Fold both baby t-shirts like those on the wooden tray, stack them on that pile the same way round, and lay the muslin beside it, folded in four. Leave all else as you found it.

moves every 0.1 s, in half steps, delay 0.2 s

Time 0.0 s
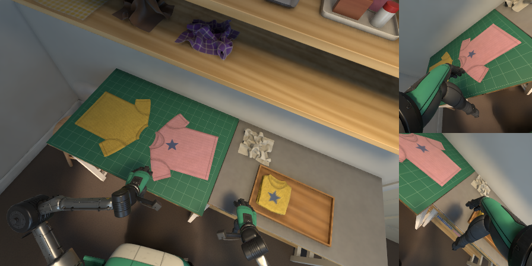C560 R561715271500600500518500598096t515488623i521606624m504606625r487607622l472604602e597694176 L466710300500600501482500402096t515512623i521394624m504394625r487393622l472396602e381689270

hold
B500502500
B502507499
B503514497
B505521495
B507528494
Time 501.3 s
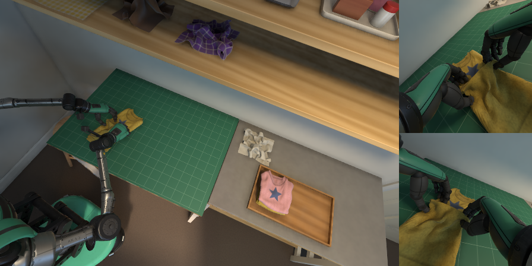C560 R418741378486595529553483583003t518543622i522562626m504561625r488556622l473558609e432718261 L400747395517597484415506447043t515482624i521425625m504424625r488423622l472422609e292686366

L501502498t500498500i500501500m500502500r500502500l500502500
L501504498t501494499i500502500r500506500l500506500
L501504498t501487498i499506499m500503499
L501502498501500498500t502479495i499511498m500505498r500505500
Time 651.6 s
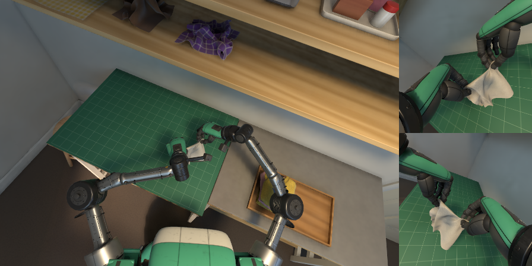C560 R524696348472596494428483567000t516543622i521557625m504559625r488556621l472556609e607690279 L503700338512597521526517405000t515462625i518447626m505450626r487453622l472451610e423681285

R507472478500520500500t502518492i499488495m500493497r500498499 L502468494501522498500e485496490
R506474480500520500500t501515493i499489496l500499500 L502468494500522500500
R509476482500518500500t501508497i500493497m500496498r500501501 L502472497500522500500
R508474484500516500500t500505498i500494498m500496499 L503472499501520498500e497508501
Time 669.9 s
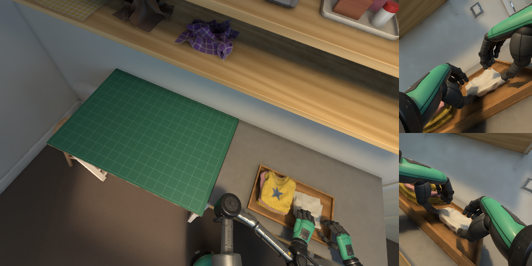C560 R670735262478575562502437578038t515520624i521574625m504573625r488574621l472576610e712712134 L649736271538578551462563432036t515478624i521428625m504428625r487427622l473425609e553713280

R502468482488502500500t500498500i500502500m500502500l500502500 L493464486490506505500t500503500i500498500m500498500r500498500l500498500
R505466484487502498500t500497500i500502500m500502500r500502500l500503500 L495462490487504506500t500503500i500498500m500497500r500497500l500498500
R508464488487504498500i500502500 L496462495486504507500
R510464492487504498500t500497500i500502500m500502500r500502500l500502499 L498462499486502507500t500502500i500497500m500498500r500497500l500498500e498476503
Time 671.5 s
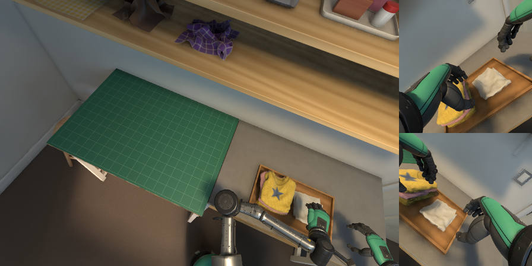C560 R680707253492595530517472595057t515511624i521583625m504583625r488583621l472586609e715700144 L641707270520596517449525417058t515489624i521417625m503417625r487417622l472414609e550698282

R518474509489508498500t500498500i500502500m500502500 L489476521494498506500t500502500e487474498
R517472511489508498500t500498500i500502500m500502500r500502500l500502500 L489476521494498506500t500502500i500498500m500498500r500498500l500499500e488472497
R517478511489506498500t500498500i500502500 L487480520494496506500t500502500i500498500m500498500l500499500e489478498
R517478511492506497500t500498500i500502500m500502500r500502500l500501500 L489482521495496504500t500502500i500498500r500498500
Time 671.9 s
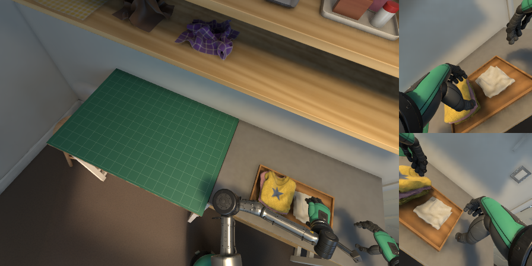C560 R684701254495597522522480596062t515509624i521585625m504585625r487586621l472588609e715697151 L638702274515598512450518415062t515491624i521415625m504415625r487414622l472411609e548693282

R514480511492506497500t500498500r500502500l500501500 L490484520495498504500t500502500i500498500m500498500r500498500l500499499
R512482510492506497500t500498500i500502500m500502500r500502500l500502499 L491484518497498505500t500502500i500498500m500498500r500498500l500498499e489482498
R511484509494504498500t500498500i500502500m500502500r500502500 L491486518498496503500t500502500m500498500r500498500
R510486507497504498500 L491488513
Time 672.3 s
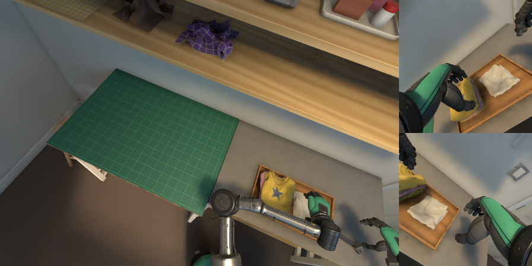C560 R687697256497599515526486596066t515506624i521587625m504587625r487588621l472590609e715695158 L635698278512599508451512414066t515493624i521413625m504413625r487412622l472411609e546690281

R507492504498502499500 L495494508499498502500
hold
hold
hold
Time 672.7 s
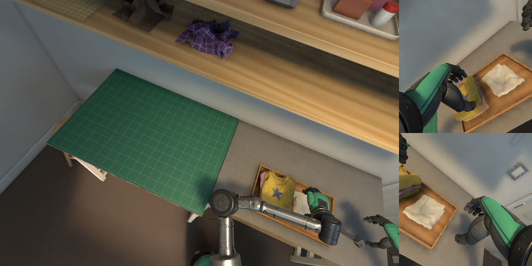C560 R689695258498599512528489595069t515505624i521589625m504589625r487590621l473588609e714693162 L634696281509599507452510413069t515495624i521412625m504411625r487410622l473412610e544688281

hold
hold
L501500498
hold
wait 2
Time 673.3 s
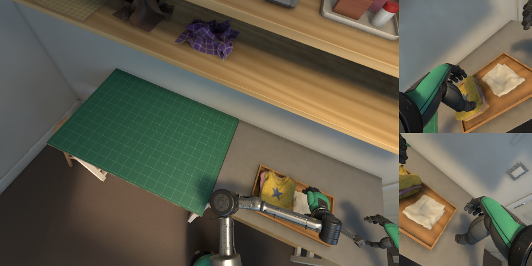C560 R689694258498599512528489595069t515505624i521589625m504589625r487590621l473588609e714693162 L634696281509599507452510413069t515495624i521412625m504411625r487410622l473412610e545688281

B496500500
B484500500
B468500500
L493492488501500498500 B455500500
R492490487501500498500 B449500500
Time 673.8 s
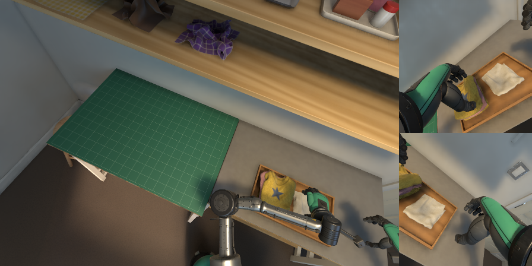C560 R689695257498599511528490595069t515505624i521589625m504589625r487590621l473588609e713693159 L633697280509599506452509413069t515495624i521412625m504411625r487410622l473412610e543688279

B452500500
B462500500
B478500500
hold
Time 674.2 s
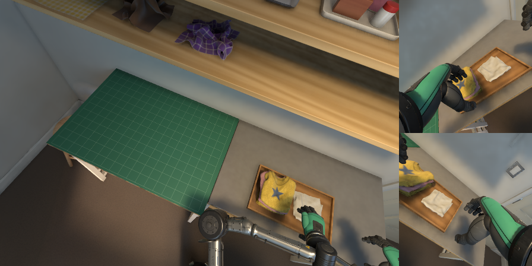C560 R677694238498599512528489595069t515505624i521589625m504589625r487590621l473588609e703693143 L622695261510599507453511413069t515495624i521412625m504411625r487410622l473412610e533688262

hold
hold
hold
hold
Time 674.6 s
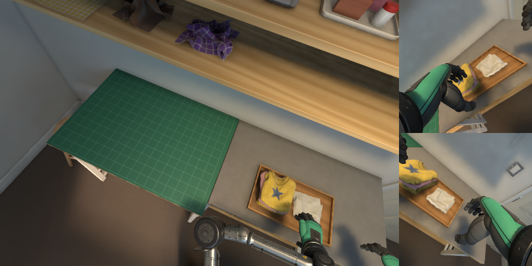C560 R675695234498599511528490595069t515505624i521589625m504589625r487590621l473588609e700693138 L620696258509599506453510413069t515495624i521412625m504411625r487410622l473412610e530688257

hold
hold
L501502503
R500500500
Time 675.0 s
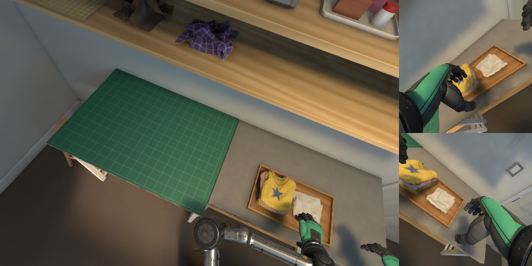C560 R675694234498599512528489595069t515505624i521589625m504589625r487590621l473588609e700693138 L619696257510599507453510413069t515495624i521412625m504411625r487410622l473412610e530688257

hold
hold
hold
hold
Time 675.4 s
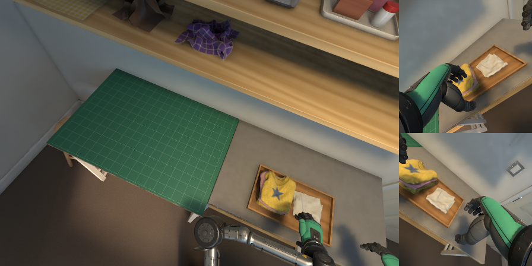C560 R675695234498599511528490595069t515505624i521589625m504589625r487590621l473588609e700693138 L619696257510599506453510413069t515495624i521412625m504411625r487410622l473412610e530688257

hold
hold
hold
hold
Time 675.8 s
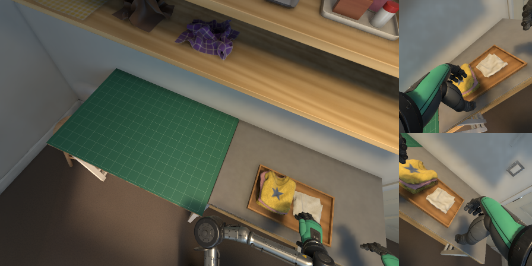C560 R675695234498599511528490595069t515505624i521589625m504589625r487590621l473588609e700693138 L620696257509599506453510413069t515495624i521412625m504411625r487410622l473412610e530688257

hold
hold
hold
hold
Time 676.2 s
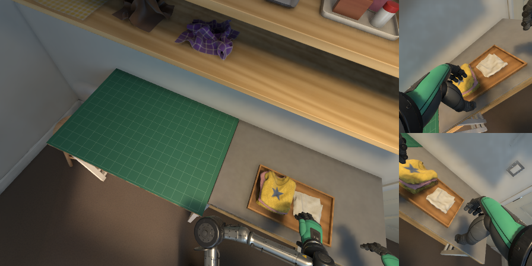C560 R675695234498599511528490595069t515505624i521589625m504589625r487590621l473588609e700693138 L619696257510599506453510413069t515495624i521412625m504411625r487410622l473412610e530688257

done
